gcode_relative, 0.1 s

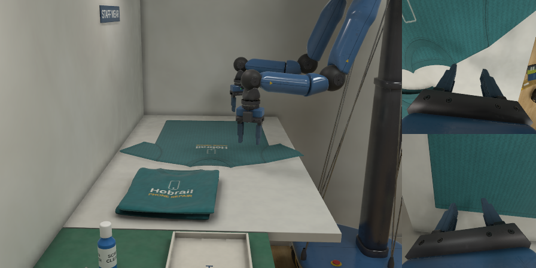R 517 -272 86, 0 1 -100, 95 31 0, 56. L 508 341 103, 0 0 -100, -95 31 0, 56. Base. Camera 620 1883 559, 4 -96 -27, -100 -4 0

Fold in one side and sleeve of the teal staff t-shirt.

T1 G91 G1 X-1.5 Y-9.2 Z-3.0 A-0.4 B-0.1 C-3.4 S56.0
T2 G91 G1 X0.6 Y-5.1 Z-5.5 A0.0 B-0.4 C3.5 S56.0
